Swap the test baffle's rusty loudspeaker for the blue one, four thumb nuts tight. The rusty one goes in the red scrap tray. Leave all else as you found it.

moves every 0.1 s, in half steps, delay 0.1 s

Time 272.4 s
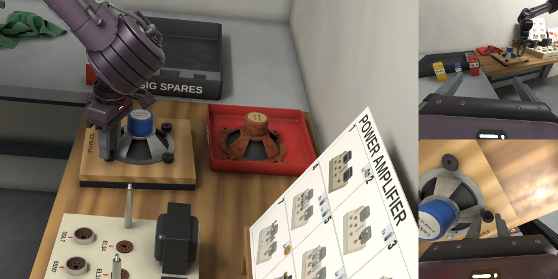C532 R467699541500600500483500401030e481607471 L378671645593515466465508407110e297592614

R499498497502384501500
R499500497502386501500
R501500498500386500500
R499498497500386500500
R499498497500386500500
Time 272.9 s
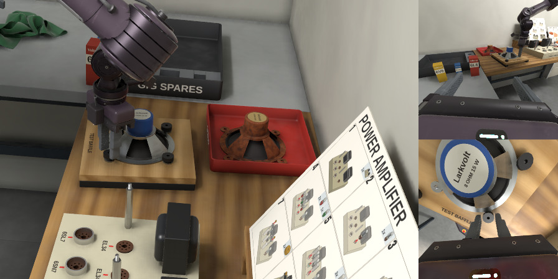C532 R467698541500600500580500440030e485602473 L378671645593515466465508407110e297592614

R500500496500386500500
R499500497502386501500
R501500498502384501500
R501500498500384500500
R499500497500386500500
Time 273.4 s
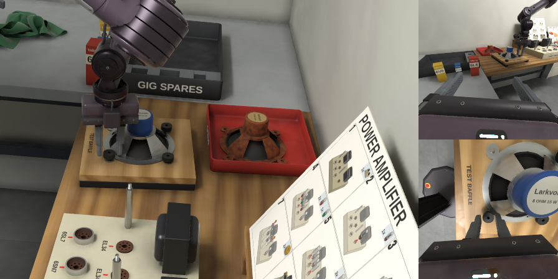C532 R467699541500600500590500543030e489598476 L378671645593515466465509407110e297592614

R498500499500394500500
R499500497500434500500
R499500497499476502500
hold
hold
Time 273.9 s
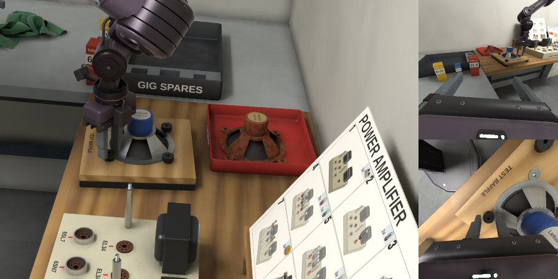C532 R467699541500600499557501582030e490596478 L378671645593515466465508407110e297592614

R501500498503502499486
hold
R499498497500500500500
hold
hold
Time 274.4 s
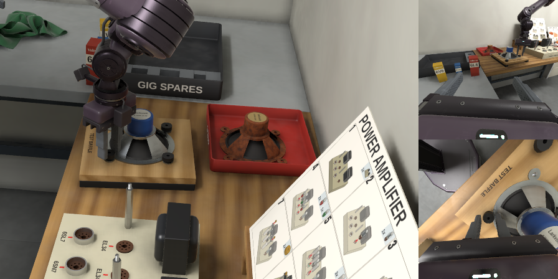C532 R467699541500600500557500582025e490596478 L378671645593515466465508407110e297592614

hold
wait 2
R499500497500508500500
R499500497500548500500
R499500497500592500500
R499500497500612500500
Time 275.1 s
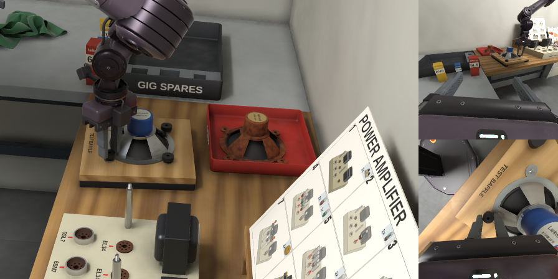C532 R467699541500600500576500565025e489597476 L378671645593515466465508407110e297592614

R499500497500614500500e492512495
R499500497500614500500
R499500497500614500500
R499500497500614500500
R499500497500616500500
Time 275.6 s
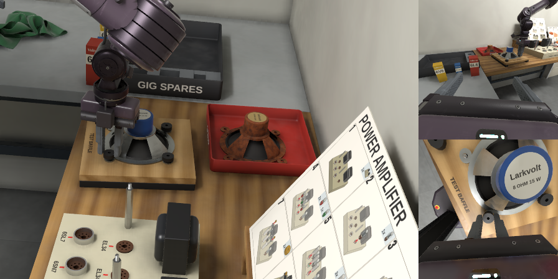C532 R467699541500600500593500463025e486601474 L378671645593515466465508407110e297592614

R499500497500616500500
R499500497500614500500
R499500497498614499500
R499500497498614499500
R499500497500614500500
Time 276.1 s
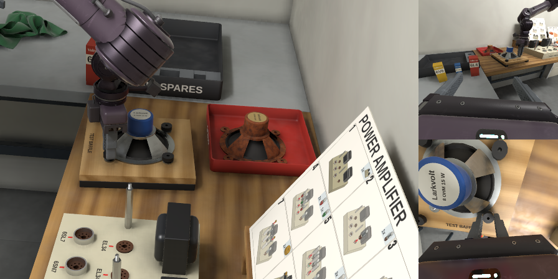C532 R467699541500600500510500400025e482606471 L378671645593515466465508407110e297592614

R499500497500616500500
R498500499500616500500
R498500499500614500500
R498500499500614500500
R498500499500614500500
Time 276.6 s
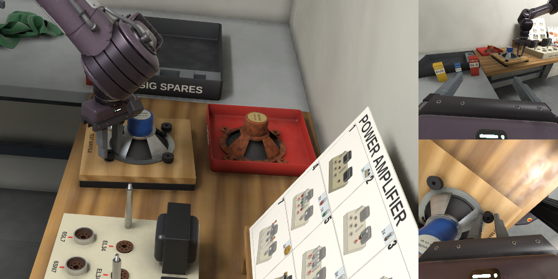C532 R467699541500600500416500445025e477611469 L378671645593515466465508407110e297592614

R498500499500616500500
R498500499500614500500
R499500497500614500500
R498500499500616500500
R498500499501614498500
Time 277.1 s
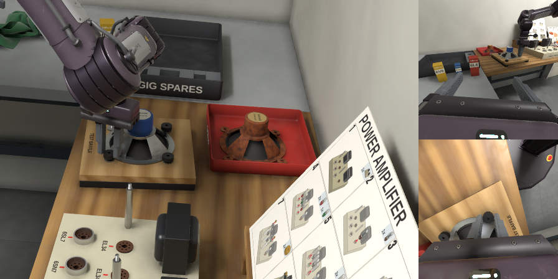C532 R467699541500600499413500549025e470617467 L378671645593515466465508407110e297592614

R498500499501606498500
R499500497500566500500
R499500497500524500500
hold
hold
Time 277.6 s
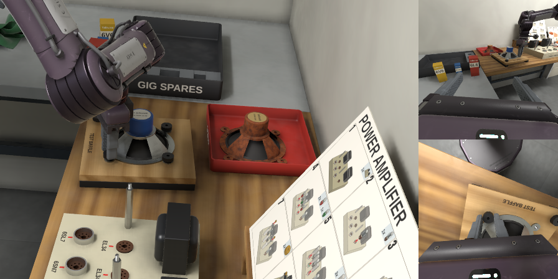C532 R467699541500600500458500591025e466620466 L378671645593515466465508407110e297592614

R501500498500498500510
R501500498500500500506
R501500498500500500500
hold
R498498499500492500500
R498496499500452500500e535476505
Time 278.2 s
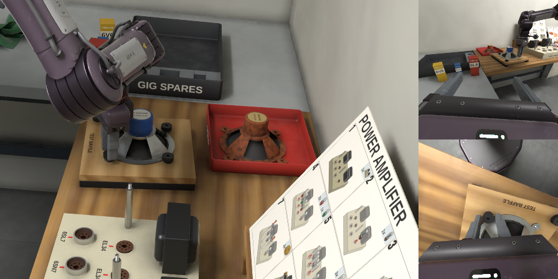C532 R467699541500600500456500590031e466620467 L378671645593515466465508407110e297592614

R499494497502408501500
R503496495500390500500
R499500497500386500500
R501498498500386500500
R499498497499386502500
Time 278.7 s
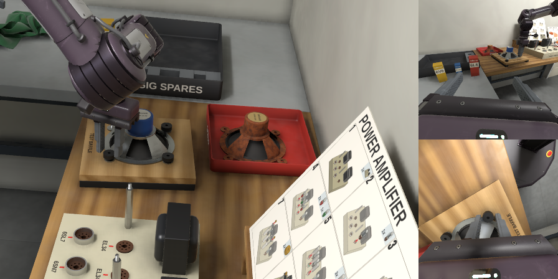C532 R467698541500600500401500513031e475612468 L378671645593515466465508407110e297592614

R499500497500384500500
R499500497502386501500
R501498498502386501500
R501498498500384500500
R499500497500386500500
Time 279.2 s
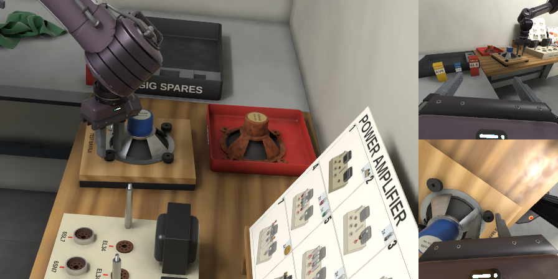C532 R467698541500600500435500424031e480608470 L378671645593515466465509407110e297592614

R499500497500386500500
R500498496500386500500
R499498497502386501500
R501500498502386501500
R501500498500384500500
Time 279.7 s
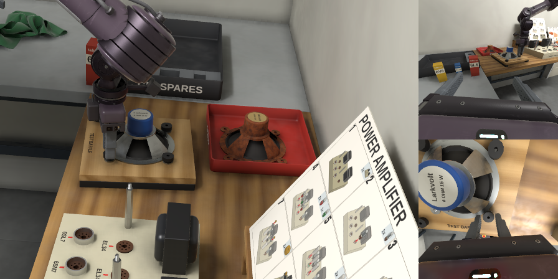C532 R467698541500600500547500412031e485603473 L378671645593515466465508407110e297592614

R501500498500386500500
R499498497500386500500
R500498496500386500500
R499500497502384501500e515480514
R499500497502384501500
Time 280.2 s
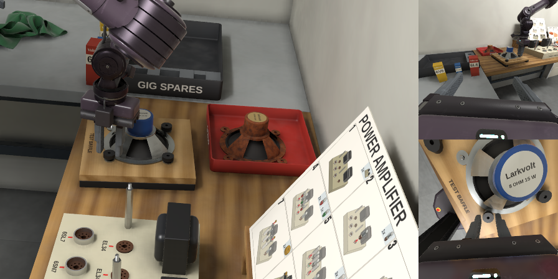C532 R467698541500600500600500501031e488598476 L378671645593515466465508407110e297592614

R499500497500386500500
R499502497500386500500
R500502500500394500500
R501500498500434500500
R499500497500476500500
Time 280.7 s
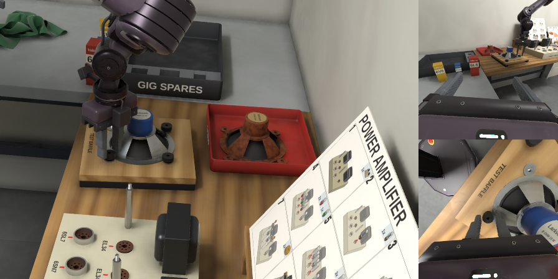C532 R467699541500600500559500581031e491594479 L378671645593515466465508407110e297592614

hold
hold
R499498497500502500486
hold
hold
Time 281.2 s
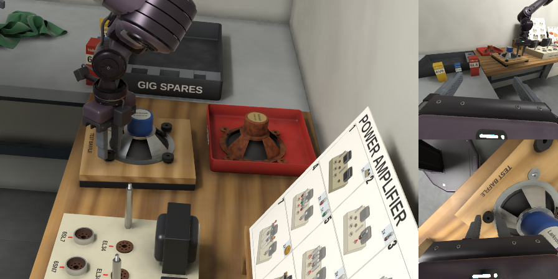C532 R467699541500600500558500582031e491594479 L378671645593515466465508407110e297592614

hold
hold
hold
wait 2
R499500497502508501490
R499500497502548501500
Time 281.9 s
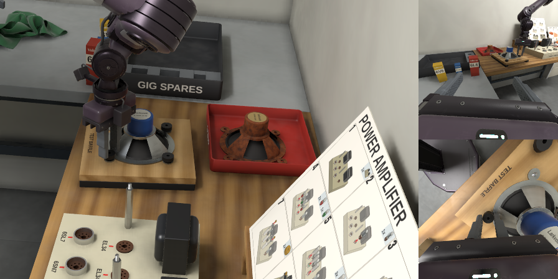C532 R467699541500600500558500581025e491594479 L378671645593515466465508407110e297592614

R499500497500592500500
R499500497500610500500
R499500497500614500500
R499500497500614500500
R497500501500614500500
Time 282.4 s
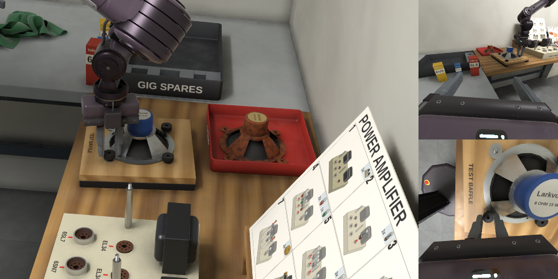C532 R467699540500600499600500505023e488599475 L378671645593515466465509407110e297592614

R499500502500614500500
R500500500501616498500
R500500500501616498500
R500500500501614498500
R500500500501614498500
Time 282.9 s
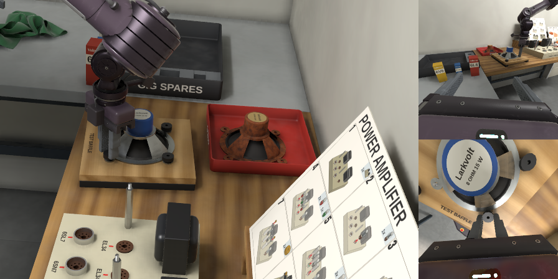C532 R467699540500600500551500414023e484603472 L378671645593515466465508407110e297592614

R501500498500616500500e490512496
R501500498500614500500
R501500498500614500500
R502500497500616500500
R502500497498616499500
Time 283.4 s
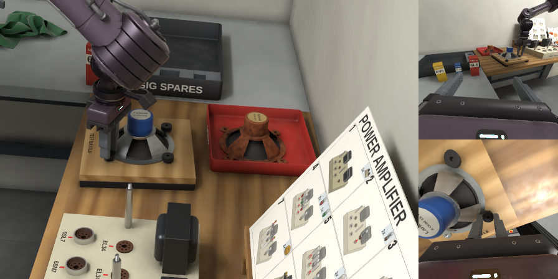C532 R467699541499600500447500415023e480607470 L378671645593515466465508407110e297592614

R500500496498614499500
R500500496500614500500
R500500496500614500500
R499500494500614500500
R499500494500614500500
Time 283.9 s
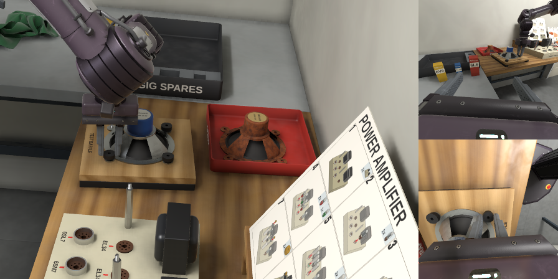C532 R467699541500600500400500508023e475613468 L378671645593515466465508407110e297592614

R499500494500614500500
R498500496500614500500
R496500495500608500500
R496500495499566502500
R496500495499522502500
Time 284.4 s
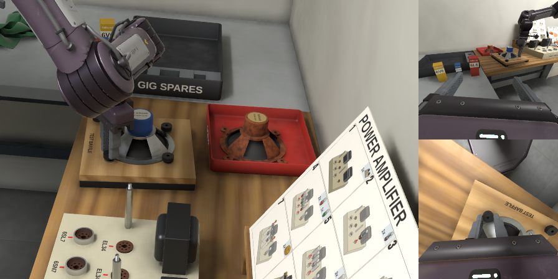C532 R467699541500600500455500589023e468618466 L378671645593515466465508407110e297592614

hold
hold
R495500497500498500510
R495500497500498500507
hold
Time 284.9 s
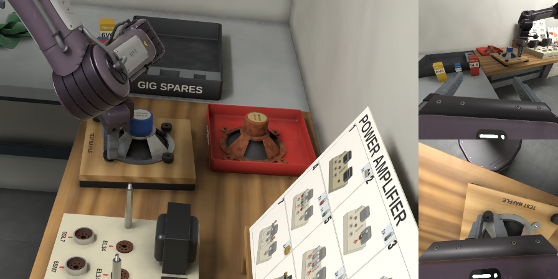C532 R467699541501600500459500591023e468618466 L378671645593515466465508407110e297592614

hold
R498498499499490502500
R501496498500450500500
R501494498500408500500
R499496497500390500500
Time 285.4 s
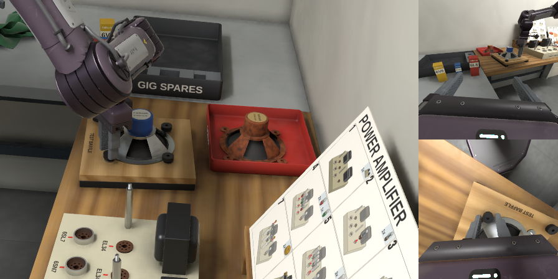C532 R467699541500600500429500570030e471616467 L378671645593515466465508407110e297592614

R499498497502386501500
R499498497502386501500
R501498498500386500500
R501498498500386500500
R499500497500384500500
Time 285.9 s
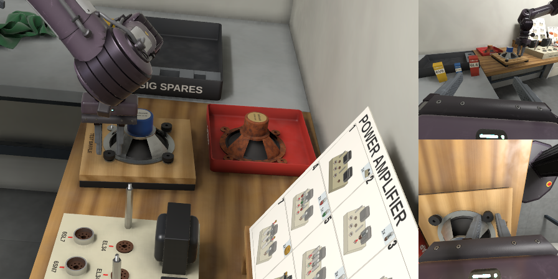C532 R467698541500600500405500470030e477611469 L378671645593515466465508407110e297592614

R499500497500384500500
R499498497500386500500
R499498497500386500500
R499500497500386500500
R501500498502386501500
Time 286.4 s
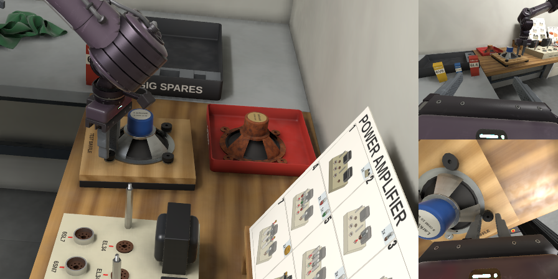C532 R467698541500600500483500401030e482606471 L378671645593515466465508407110e297592614

R501500498501386503500
R501498498500386500500
R500498496500386500500
R499500497500386500500
R499500497502384501500
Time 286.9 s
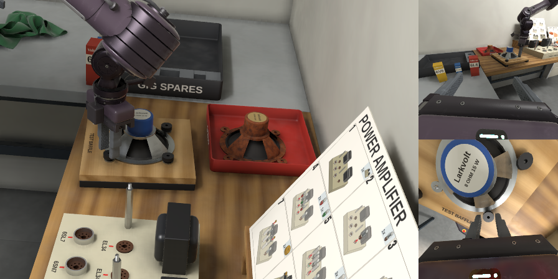C532 R467698541500600499579500439030e486601474 L378671645593515466465508407110e297592614

R499498497502384501500
R501498498500386500500
R499500497500386500500e514480519
R499502497502384501500
R501502498502386501500
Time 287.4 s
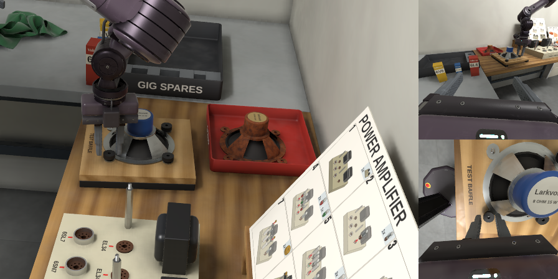C532 R467699541500600500590500543030e490596477 L378671645593515466465508407110e297592614

R499502497500394500500
R499500497500434500500
R499498497500476500500
hold
hold
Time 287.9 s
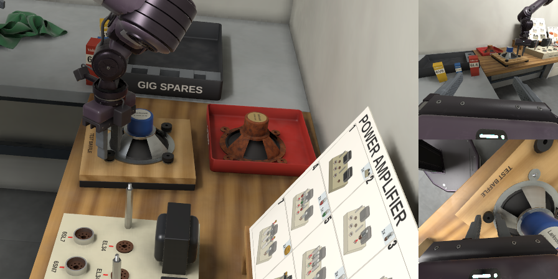C532 R467699541500600500557500582030e491594479 L378671645593515466465508407110e297592614

R501502498500502500486
hold
hold
R499500497502508501500
R499500497500548500500
